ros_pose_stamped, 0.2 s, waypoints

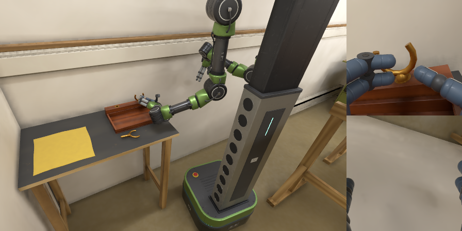R 494 -8 957, 12 2 -99, -50 86 -5, 126, tips 0 -75 146, 12 74 147, -12 74 147. L 371 493 906, 94 33 5, 32 -87 -38, 20, tips 0 20 129, 12 -18 130, -12 -18 130. Base. Camera -682 760 1526, 75 -34 -57, -37 -92 7
right_pose: {position: {x: 0.4937, y: -0.0082, z: 0.9572}, orientation: {x: -0.262, y: 0.963, z: -0.007, w: 0.060}}
right_gripper: {position: 0.1261}
right_thumb: {thumb_x: 0.0000, thumb_y: -0.0749, thumb_z: 0.1456}
right_index: {index_x: 0.0115, index_y: 0.0736, index_z: 0.1467}
right_middle: {middle_x: -0.0115, middle_y: 0.0737, middle_z: 0.1467}
left_pose: {position: {x: 0.3709, y: 0.4933, z: 0.9061}, orientation: {x: -0.688, y: 0.021, z: -0.678, w: 0.259}}
left_gripper: {position: 0.0205}
left_thumb: {thumb_x: 0.0000, thumb_y: 0.0195, thumb_z: 0.1292}
left_index: {index_x: 0.0115, index_y: -0.0179, index_z: 0.1303}
left_middle: {middle_x: -0.0115, middle_y: -0.0182, middle_z: 0.1303}
base: {forward: 0.0000, left: 0.0000, turn_left: 0.000}

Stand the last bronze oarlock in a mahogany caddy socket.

right_pose: {position: {x: 0.4934, y: -0.0083, z: 0.9573}, orientation: {x: -0.262, y: 0.963, z: -0.007, w: 0.061}}
left_pose: {position: {x: 0.3647, y: 0.4970, z: 0.9097}, orientation: {x: -0.703, y: 0.057, z: -0.659, w: 0.262}}
left_gripper: {position: 0.0249}
left_thumb: {thumb_x: 0.0000, thumb_y: 0.0216, thumb_z: 0.1292}
left_index: {index_x: 0.0115, index_y: -0.0209, index_z: 0.1303}
left_middle: {middle_x: -0.0115, middle_y: -0.0202, middle_z: 0.1303}
